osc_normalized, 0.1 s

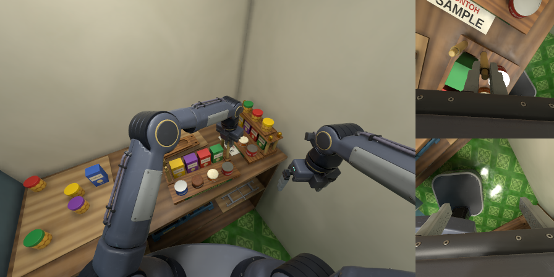R 310 -289 232, 0 0 -100, 0 -100 0, 110. L 574 -94 145, 11 -9 -99, -64 -77 0, 14. Base. Head 1 46. Camera 53 -1 726, 69 1 -73, 1 -100 0

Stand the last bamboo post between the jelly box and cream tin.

[0.000, 0.000, 0.000, 0.000, 0.000, 0.000, -1.00, 0.000, 0.000, -0.019, 0.000, 0.000, 0.000, 0.99, 0.000, 0.000, 0.000, 0.000, 0.000]
